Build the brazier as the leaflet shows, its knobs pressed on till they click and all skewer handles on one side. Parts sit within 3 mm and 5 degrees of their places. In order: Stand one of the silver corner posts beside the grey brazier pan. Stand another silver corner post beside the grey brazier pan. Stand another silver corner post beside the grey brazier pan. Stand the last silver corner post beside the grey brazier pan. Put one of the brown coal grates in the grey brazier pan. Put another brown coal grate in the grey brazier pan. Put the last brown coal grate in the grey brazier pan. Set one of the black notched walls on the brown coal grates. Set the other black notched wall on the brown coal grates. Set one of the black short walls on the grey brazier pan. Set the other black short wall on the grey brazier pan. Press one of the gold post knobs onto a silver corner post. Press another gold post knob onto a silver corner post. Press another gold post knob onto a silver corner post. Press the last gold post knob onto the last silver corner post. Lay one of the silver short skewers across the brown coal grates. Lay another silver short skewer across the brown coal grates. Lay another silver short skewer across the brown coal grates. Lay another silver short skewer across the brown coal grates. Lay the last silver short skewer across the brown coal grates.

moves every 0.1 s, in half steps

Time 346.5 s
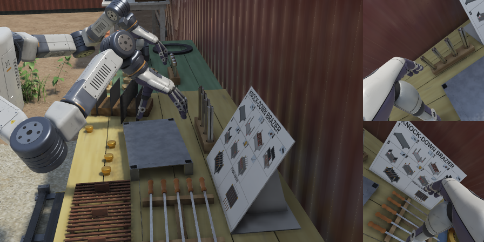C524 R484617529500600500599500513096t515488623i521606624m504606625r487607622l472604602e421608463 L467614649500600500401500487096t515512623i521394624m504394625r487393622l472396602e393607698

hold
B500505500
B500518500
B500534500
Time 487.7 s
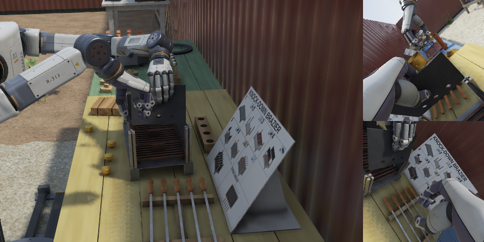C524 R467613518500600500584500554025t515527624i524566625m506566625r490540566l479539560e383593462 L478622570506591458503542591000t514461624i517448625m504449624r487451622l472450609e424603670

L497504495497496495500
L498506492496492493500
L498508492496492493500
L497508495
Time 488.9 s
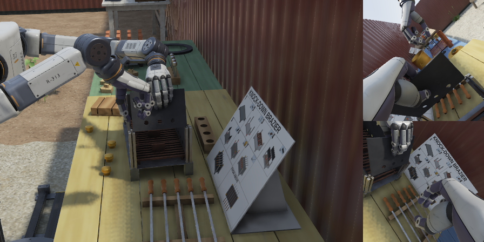C524 R467613518500600500584500554025t515527624i524566625m506566625r490540566l479539560e383593462 L478626568513589456500544590000t514461624i517448625m504449624r487451622l472450609e423607672

L499502505
L498502504
L498502504
L498500504
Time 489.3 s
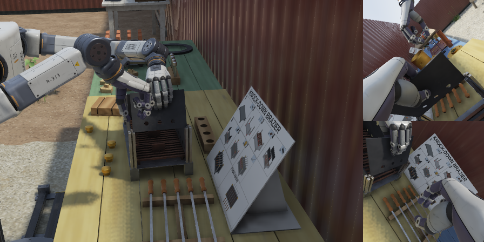C524 R467613518500600500584500554025t515527624i524566625m506566625r490540566l479539560e383593462 L478627569513589456500544590000t514461624i517448625m504449624r487451622l472450609e422607673

L498500504
L500498493513500502500
L503496482525500504500
L504492472531500505500
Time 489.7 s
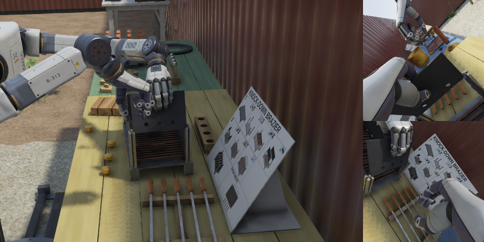C524 R467613518500600500584500554025t515527624i524566625m506566625r490540566l479539560e383593462 L478628568512591461500539592000t514461624i517448625m504449624r487452622l472450609e424603670

L504494472532500507500
L502496483521500504500
L500496496
hold
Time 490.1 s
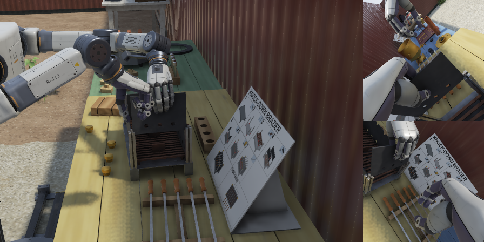C524 R467614517500600500584500554025t515527624i524566625m506566625r490540566l479539560e383593462 L479628564508597478499522598000t514461624i517448625m504449624r487452622l472450609e426596661

hold
L500500496504500500500e503486489
L501506490513500502500
L500516488515500503500
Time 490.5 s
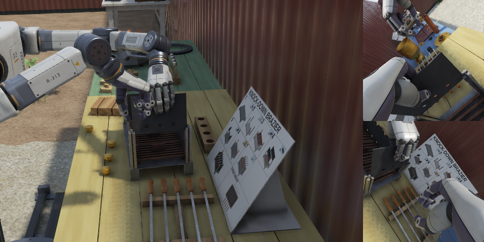C524 R467613518500600500584500554025t515527624i524566625m506566625r490540566l479539560e383593462 L479628564508598482498518598000t514461624i517448625m504449624r487452622l472450609e426594658

L501530490514500501500
L501542495507500500500
L500550500503500501500
L498554501
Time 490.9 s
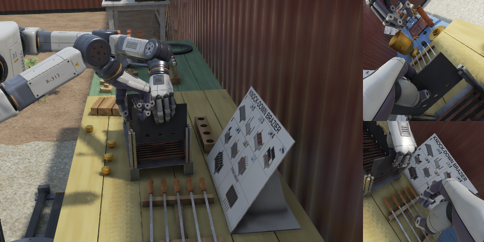C524 R467613518500600500584500554025t515527624i524566625m506566625r490540566l479539560e382593462 L479637563507599489498512599000t514461624i517448625m504449624r487452622l472450609e426597654

L500552500e499528498
L500554500e499524498
L500552500e500524496
L500546500e498524497
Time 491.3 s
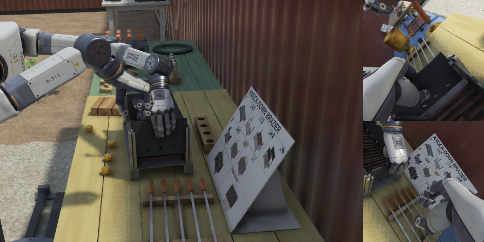C524 R467613518500600500584500554025t515527624i524566625m506566625r490540566l479539560e383593462 L479649563507599489498512599000t514461624i517448625m504449624r487451622l472450609e425603654

L500538500
L498526501
L498514501
L498506501
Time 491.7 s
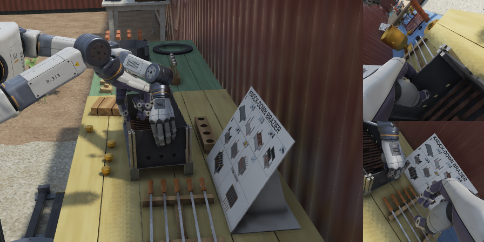C524 R467613518500600500584500554025t515527624i524566625m506566625r490540566l479539560e383594462 L479655563507599488498512599000t514461624i517448625m504449624r487451622l472450609e425607653

hold
L500496500
hold
R498500501t500493501i500507500m500507500 L500498500t500484494i503512495m500502499r500501500
R494502506500498500500t500489501i500511500m500511500 Lt500495499i501504499m500501500r500501500
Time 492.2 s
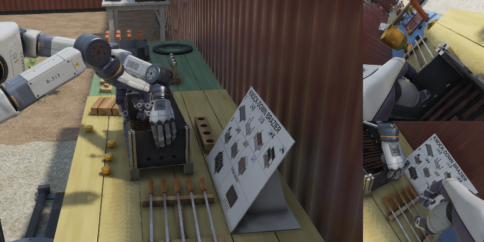C524 R467614518500600500584500554031t515524624i524570625m506570625r490540566l479539560e383594462 L479656563507599488498512599000t515461624i518448625m504449624r487451622l472450609e425607653

R491506512500492500500 L498496501t500501500i499499500m500499500r500499500l500499500
R485512523500484500500 L498496501t499503500i498497500m500497500r500497500l500496500
R477518532500478500500 Lt500505500i499495500m500495500r499494500l499495500
R470526543500472500500 Lt500510500i500488500m500489501r499482501l500486500
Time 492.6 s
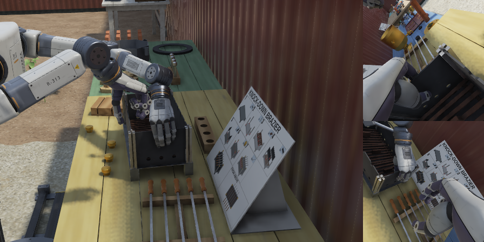C524 R463617523500600500577500564046t515516625i524577625m506577625r490540566l479539560e382594462 L479656563507599488498512599006t514465624i517444626m504445624r486447622l471446609e425607653

R467532550500468500500 L500500500t501507500i501490500m500490501r500485500
R466534553500466500500 L500490500i503493500r501490499l500491500
R465536555500464500500 L500476500r502498499l501494500
R463538556501464502500 L500454500i503499500m500499501l501497500
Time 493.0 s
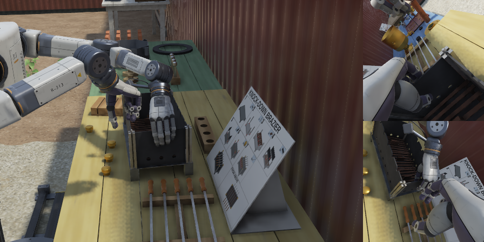C524 R456624535500600500558500581046t515516625i524577625m506577625r490540566l479539560e383595462 L479652563507599488498512599021t515471624i519435626m504436625r487434622l472434609e425606654

R463540556501464502500 L498440501i502500500
R464542554500464500500 L498436504m500499500e503460510
R464546554500464500500 L491446512501502502500
R464548554500464500500 L475458529501504502500
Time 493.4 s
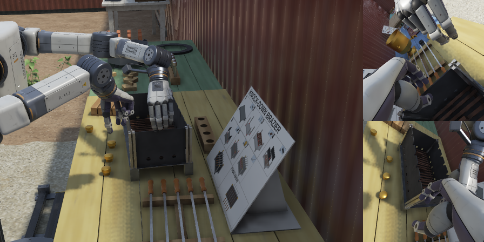C524 R448633546500600499535500594046t515516625i524577625m506577625r490540566l479539560e387598463 L478640564507599489499511599021t515471624i521435626m504435625r488435622l473433609e426598656

R466552553501466502500 L460474547501506502500
R465556555501466502500 L446482566503508501500
R466560553500466500500 L436488577504510502500e483492593
R467568550500466500500 L429492581504512502500e479490594
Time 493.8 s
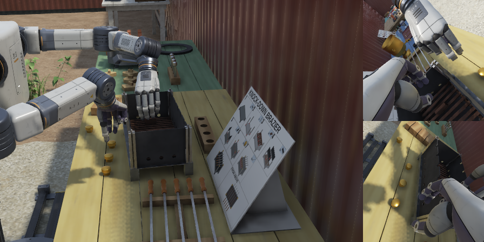C524 R441646557500600500510500599046t515516625i524577625m506577625r490540566l479539560e393603467 L466636579505599490505509599021t515471624i521435626m504435625r488435622l473433609e424596673

R467574547502468499500 L429496581502512503500e471494593
R470582543502472499500e527534522 L429502581502512503500
R476584538500476500500 L429504581504512502500
R483582526500484500500 L428508582504512502500
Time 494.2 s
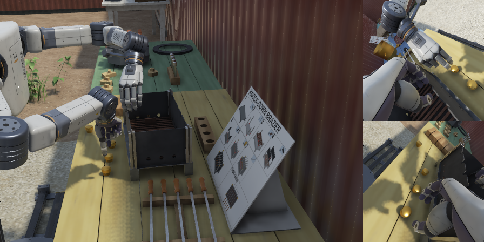C524 R435663566500600500490500600046t515516625i524577625m506577625r490540566l479539560e399610471 L451637596504600492513507599021t515471624i521435626m504435625r488435622l473433609e417595692

R489572516500490500500 L428510582504512502500
R496550505 L431512580504510502500
R498532501500498500500 L431516580505510504500
R500516500 L431520580504512502500e442504567
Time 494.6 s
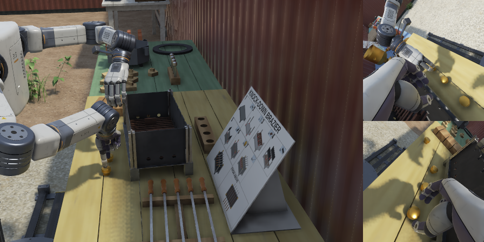C524 R434673567500600500487500599046t515516625i524577625m506577625r490540566l479539560e400615474 L438639611502600494520505598021t515471624i521435626m504435625r488435622l473433609e406598708

L433520579504512502500
R500500500 L431524580504512502500
L433528579504510502500
L433534576504510502500
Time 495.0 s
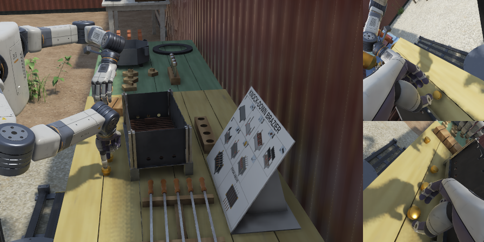C524 R434673568500600500487500599046t515516625i524577625m506577625r490540566l479539560e400616474 L422645630501600496528503596021t515471624i521435626m504435625r488435622l473433609e391600722

L433538576504510502500
L437544574504510502500e418502546
L439548570503510501500
L447546559503510501500
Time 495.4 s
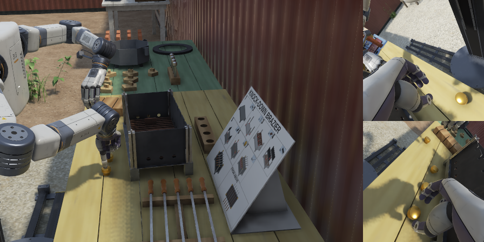C524 R434673568500600500487500599046t515516625i524577625m506577625r490540566l479539560e400616474 L408654645501600498535502594021t515472624i521435626m504435625r488435622l473433609e374601732

L458542548503508501500
L473532532503504501500
L482522520
L492510510501502502500
